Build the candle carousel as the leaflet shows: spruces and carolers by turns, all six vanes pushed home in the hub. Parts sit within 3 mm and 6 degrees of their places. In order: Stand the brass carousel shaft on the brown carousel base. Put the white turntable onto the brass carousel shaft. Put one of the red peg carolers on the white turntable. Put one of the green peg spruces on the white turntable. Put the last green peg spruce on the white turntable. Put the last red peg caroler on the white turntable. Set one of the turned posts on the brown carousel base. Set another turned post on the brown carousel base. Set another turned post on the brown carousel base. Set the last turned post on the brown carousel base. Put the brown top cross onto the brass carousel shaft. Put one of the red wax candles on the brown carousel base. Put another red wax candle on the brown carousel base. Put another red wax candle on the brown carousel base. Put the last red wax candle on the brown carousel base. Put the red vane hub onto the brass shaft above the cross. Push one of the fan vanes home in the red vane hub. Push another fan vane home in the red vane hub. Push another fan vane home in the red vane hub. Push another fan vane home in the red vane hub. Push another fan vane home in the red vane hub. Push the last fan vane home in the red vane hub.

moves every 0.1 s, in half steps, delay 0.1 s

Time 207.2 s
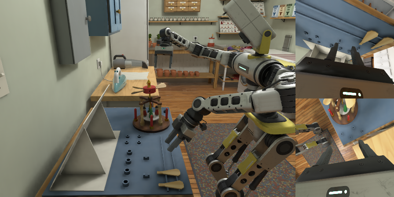C521 R522569567492594467403500525083e586549613 L519623420443582501509507401041e604552377

L499536429490512503500
L499524452493508502500e519518490
L500512477
hold
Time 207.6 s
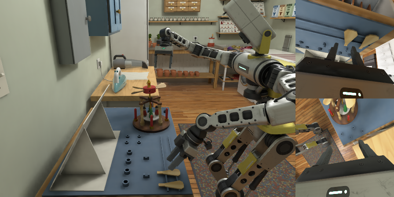C521 R523570567492594467403500525083e586549613 L519630407443582500501500400041e608555375

hold
hold
hold
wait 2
L498516499500500500506
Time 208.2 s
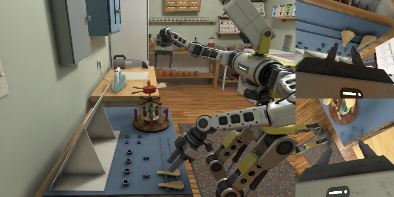C521 R522569567492594467403500525083e586549613 L519630407443582500501500400041e608555375

L498534499
L500540500
L500532500
L500518500
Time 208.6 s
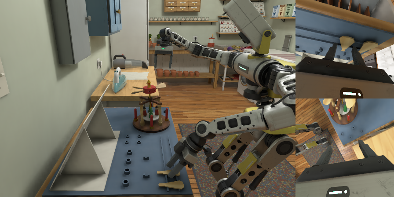C521 R522569567492594467403500525083e586549613 L519637406443582500501500400047e606557376

hold
hold
L500500500
L500500500500500500460
L500500500500500500460
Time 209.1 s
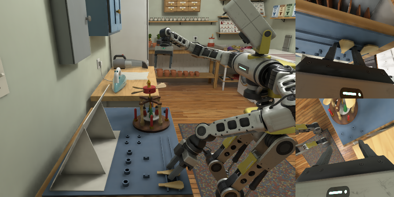C521 R522569567492594467403500525083e586549613 L519638406443582500501500400045e605558376

L500500500500500500460
L500500500500500500490
L500496500500500500490
L501478503500500500490
L501458509501502498500
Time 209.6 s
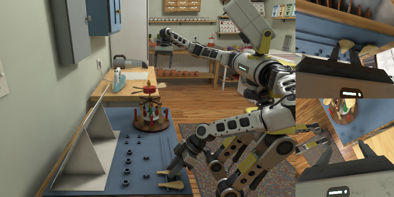C521 R522570567492594467403500525083e586549613 L519637406443582500501500400030e606557376

L502450539506506496500
L503450572510510495500
L504450596514514492500
L507448607516516491500e471478515
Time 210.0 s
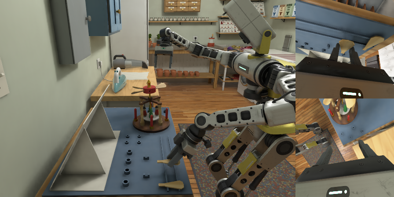C521 R522569567492594467403500525083e586549613 L519627417445583507496505400030e605554377

Re504494501 L506448609518518492500e466476517
L507448607515518493500e464478521
L507448607515516493500e461478524
L508448608516516491500e460482526
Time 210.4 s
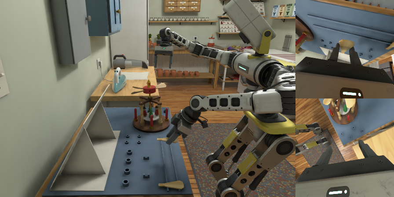C521 R522569567492594467403500525083e586549613 L520617437451584521485516402030e599550380

L508448608518516492500e459480529
L507448607518518492500e457480535
L507446607516518491500e455480539
L507446607516516491500e453484544
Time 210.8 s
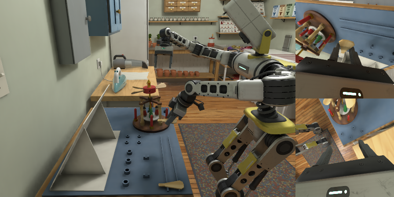C521 R522570567492594467403500525083e586549613 L521606460459583537475529408030e590546386

L507446607517516494500e454486547
L507448605517516494500e456490550
L509450602515516493500e460490549
L507454595515514493500e465490549
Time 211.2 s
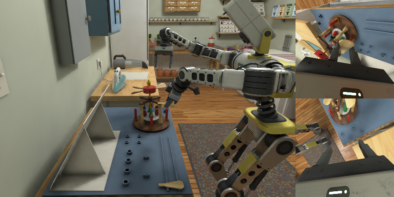C521 R522569567492594467403500525083e586549613 L522593486470580553466543416030e578542398

L507462573513512494500
L505474549508508497500
L502488524
hold
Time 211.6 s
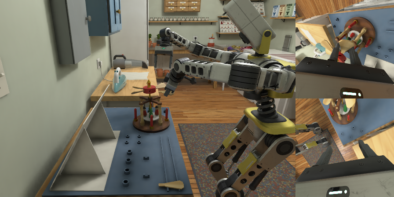C521 R522570567492594467403500525083e586549613 L523587499477577560461550422030e574541404

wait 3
L500500500
hold
hold
L486494503500502494500
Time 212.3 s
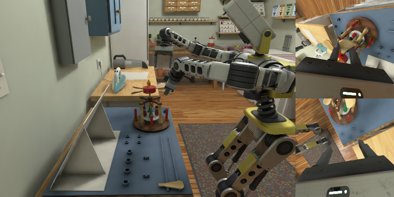C521 R522569567492594467403500525083e586549613 L523586500477576560461550422030e573541405

L474490505498502489500
L476494508498502489500
L481498510498500493500
L484502509
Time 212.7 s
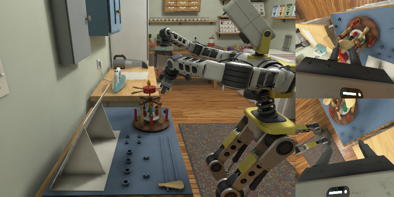C521 R522570567492594467403500525083e586549613 L519585501484578560464552422030e570542410

L484504509
L486504510
L488502510
L489502511498494499500
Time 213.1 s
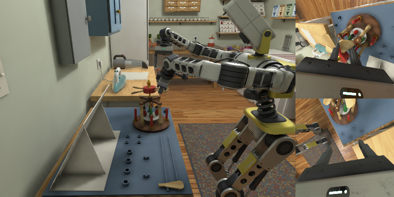C521 R522569567492594467403500525083e586549613 L515585503484578560464552422030e568543413

L496502511498486499500
L502500511499476502500
L506500513499470502500
L507500515500464500500
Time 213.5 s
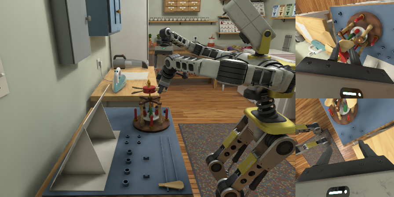C521 R523569567492594467403500525083e586549613 L515586506474579556477551417030e568539415

L506500517500462500500
L506500519500462500500e505452527
L504500519501462498500e504452536
L502500518501460498500e502458539
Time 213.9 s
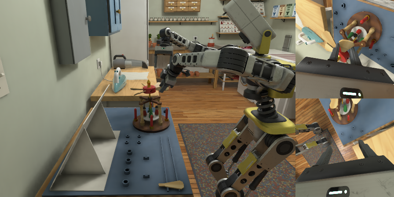C521 R522569567492594467403500525083e586549613 L516586510460579547500551414030e569529420

L500500517500460500500
L500500517500460500500
L497500518500460500500
L497500518500460500500
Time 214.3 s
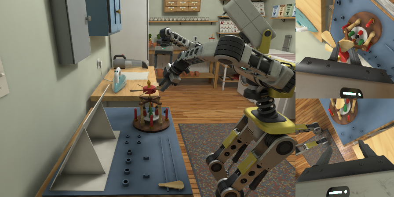C521 R522570567492594467403500525083e586549613 L516586513450579535522551417030e569524427

L496500518502460501500
L494500515502462501500
L494500515500466500500
L496500511500474500500
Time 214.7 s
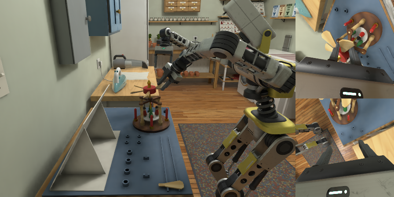C521 R522570567492594467403500525083e586549613 L515586517441579518547551428030e569521442

L497500507500482500500
L499500504500490500500
hold
hold
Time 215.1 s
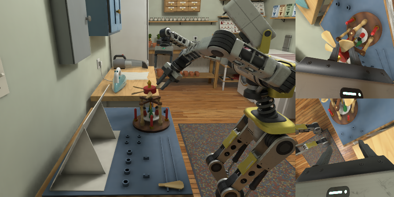C521 R522569567492594467403500525083e586549613 L515586518440579512553551432030e569520446

hold
L500500500500500500514
L500500500500500500511
hold
hold
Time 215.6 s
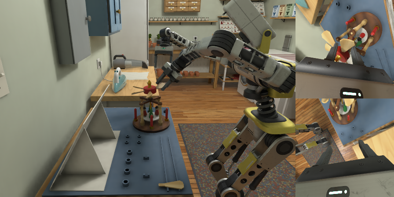C521 R522569567492594467403500525083e586549613 L515586518440579513553551432041e569520446

L507492498
L519474494
L523476472498502499500
L517498442494508500500e513482447
L508522416489512500500
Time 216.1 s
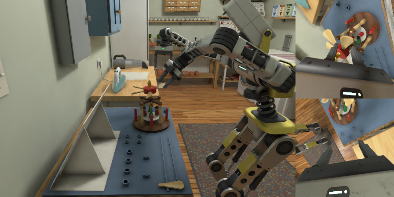C521 R523569567492594467403500525083e586549613 L519582514440579512552550431041e571517439

L501534400487512499500
L499540395485514499500
L500544393485514501500
L500544393485514501500e521512422
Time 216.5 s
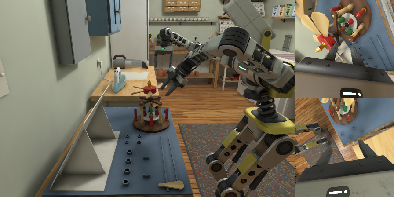C521 R522569567492594467403500525083e586549613 L519589493441580511544543422041e574519422

L498544392485514501500e525518422
L497542394485514499500e526538414
L499544395487514499500e529558406
L500542393487514501500e536570405
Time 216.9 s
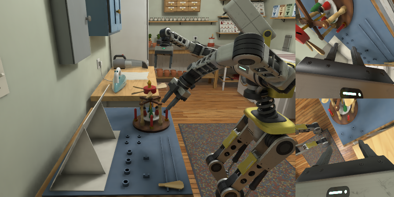C521 R522570567492594467403500525083e586549613 L519599470442581509536535413041e580527403

L498542392485512501500e544570412
L498542392485512501500e551568423
L497542394485514501500e558554432
L498542392485514501500e561550442
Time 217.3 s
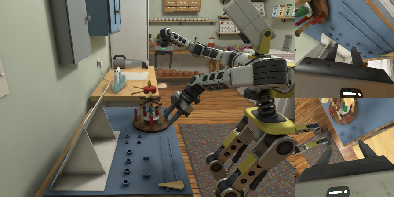C521 R522569567492594467403500525083e586549613 L520608448442581506526526407041e591540386

L498542392485514501500e562548449
L498542392485514501500e561544457
L499542395487514501500
L499542395487514499500
